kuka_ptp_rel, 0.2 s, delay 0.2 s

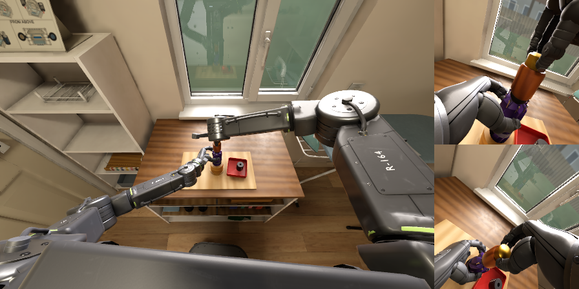R joints 91 10 -113 93 49 -68 99, 537 41 264, 1 0 -100, 100 0 1, 23, tips 12 20 104, 19 55 105, 5 55 106, -9 36 47, -18 35 43. L joints 24 33 -63 95 -27 -33 144, 537 47 162, 40 -77 -50, -88 -47 0, 40, tips 13 -10 104, 20 -63 105, 6 -63 105, -9 -36 47, -18 -35 42. Torso joints 881. Base. Head 5 52. Camera 130 7 764, 61 5 -79, 8 -100 0

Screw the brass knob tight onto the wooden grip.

R: PTP_REL {A1 1.06, A2 3.91, A3 -1.20, A4 0.74, A5 1.83, A6 13.42, A7 -17.13}
R: GRIP(24.0)
R: SET_thumb({thumb_x -0.4, thumb_y -7.1, thumb_z 1.5})
R: SET_index({index_x 0.1, index_y 4.0, index_z 1.0})
R: SET_middle({middle_x 0.0, middle_y 5.0, middle_z 1.5})
L: GRIP(25.6)
